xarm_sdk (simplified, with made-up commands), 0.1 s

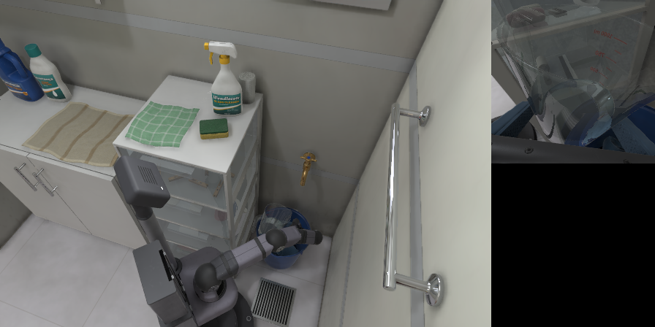R 462 199 445, -48 71 -51, 88 39 -28, 121. Camera 4 -448 1950, 28 57 -77, 89 -45 -1
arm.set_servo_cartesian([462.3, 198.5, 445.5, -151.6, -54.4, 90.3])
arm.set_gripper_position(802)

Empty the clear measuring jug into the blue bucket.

arm.set_servo_cartesian([446.3, 194.9, 420.7, -136.9, -51.8, 79.5])
arm.set_gripper_position(734)
